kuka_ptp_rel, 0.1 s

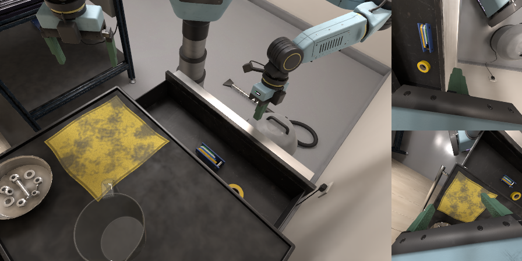R joints 85 57 -64 113 -84 111 -124, 397 -281 336, 0 0 -100, 0 100 0, 110. L joints 93 50 -110 121 -109 68 -68, 408 191 153, 21 -6 -98, -57 80 -17, 0. Torso joints 361. Camera 845 -71 735, -54 9 -84, 2 100 9

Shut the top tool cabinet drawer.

R: PTP_REL {A1 -0.04, A2 0.01, A3 -0.02, A4 -0.14, A5 -0.06, A6 -0.03, A7 -0.16}
L: PTP_REL {A1 -2.31, A2 0.27, A3 -0.93, A4 -0.75, A5 -2.95, A6 -1.75, A7 0.15}
L: GRIP(0.1)
